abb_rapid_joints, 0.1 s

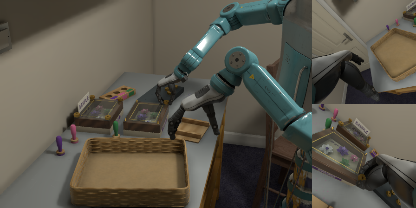R joints 68 63 -99 98 28 -55 93, 487 -398 860, -1 -1 -100, 88 -47 0, 21, tips 16 28 125, 24 64 126, 7 65 126. L joints 44 43 -32 123 37 -98 45, 478 233 1056, 0 0 -100, -100 0 0, 96, tips 15 12 123, 21 -106 124, 4 -106 125. Torso joints 377. Base. Camera 646 1108 1547, -7 -91 -42, -100 8 -1
T_ROB_R: MoveAbsJ [67.9,62.8,-98.5,98.0,28.1,-55.1,93.2], vmax, fine, tool0;
T_ROB_R: g_MoveTo 21.0;
T_ROB_R: Set_thumb [15.6,28.2,125.1];
T_ROB_R: Set_index [24.1,64.0,125.7];
T_ROB_R: Set_middle [6.6,64.6,125.6];
T_ROB_L: MoveAbsJ [44.2,42.6,-32.4,123.1,37.1,-97.6,45.0], vmax, fine, tool0;
T_ROB_L: g_MoveTo 96.0;
T_ROB_L: Set_thumb [15.2,12.0,123.1];
T_ROB_L: Set_index [21.2,-105.7,124.2];
T_ROB_L: Set_middle [4.1,-106.2,125.3];
Set_torso [376.9];
Set_base [0.0,0.0,0.0];

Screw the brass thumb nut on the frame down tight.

T_ROB_R: MoveAbsJ [68.1,65.1,-99.2,97.7,28.3,-47.1,85.7], vmax, fine, tool0;
T_ROB_R: g_MoveTo 5.1;
T_ROB_R: Set_thumb [15.7,35.2,123.1];
T_ROB_R: Set_index [23.1,62.0,124.7];
T_ROB_R: Set_middle [6.6,62.6,124.6];
Set_base [0.0,0.1,0.0];
